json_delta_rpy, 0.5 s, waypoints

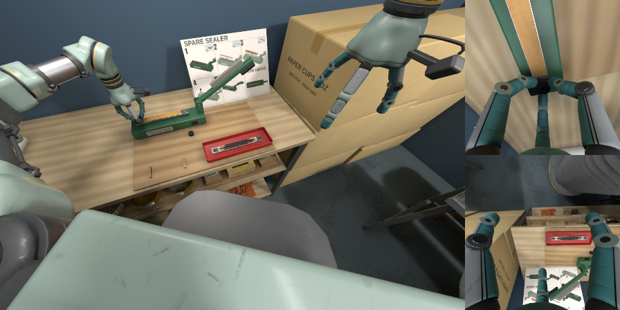R 423 -160 329, 0 0 -100, 0 100 0, 142, tips 0 -82 147, 71 41 147, -71 41 147. L 495 505 96, 0 0 -100, -68 -73 0, 20, tips 0 19 146, 16 -9 146, -15 -8 146. Base. Camera 95 16 544, 55 12 -83, 21 -98 0

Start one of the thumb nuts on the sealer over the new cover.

{"right": {"position": {"x": 0.1, "y": -0.5, "z": -0.1}, "rotation": {"roll": 0.0, "pitch": 0.1, "yaw": 0.0}}, "left": {"position": {"x": 0.0, "y": 0.0, "z": -2.0}, "rotation": {"roll": -0.2, "pitch": 0.0, "yaw": -10.0}, "grip": 0.04, "thumb": {"thumb_x": 0.0, "thumb_y": -10.8, "thumb_z": -5.1}, "index": {"index_x": -13.4, "index_y": 8.7, "index_z": -7.2}, "middle": {"middle_x": 14.1, "middle_y": 8.1, "middle_z": -7.8}}, "base": {"forward": -0.1, "left": -0.1, "turn_left": 0.0}}
